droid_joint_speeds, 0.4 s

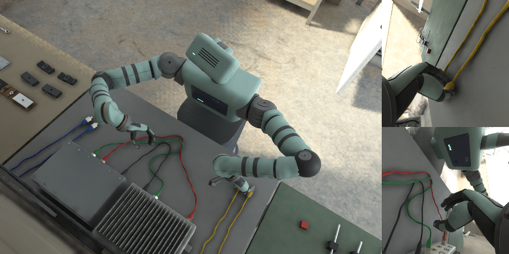R joints 83 59 -36 100 -86 104 54, 485 -97 154, 28 44 -85, -84 54 0, 34, tips 13 16 104, 20 63 105, 5 63 106. L joints 124 77 -115 134 -127 127 -69, 365 306 15, -29 1 -96, -3 -100 0, 13, tips 13 -26 104, 20 -51 105, 6 -52 105. Torso joints 139. Base. Camera 877 270 1141, -49 -22 -85, -54 84 9

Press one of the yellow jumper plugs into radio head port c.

[0.00, 0.00, 0.00, 0.00, 0.00, 0.00, 0.00, 0.58, 0.000, 0.000, 0.000, 0.000, 0.000, 0.000, 0.000, 0.000, 0.000, 0.31, 0.04, 0.03, -0.16, 0.21, 0.31, -0.19, 1.00, 0.000, 0.000, 0.000, 0.000, 0.000, 0.000, 0.000, 0.000, 0.000, 0.000, 0.000, 0.000, 0.000]
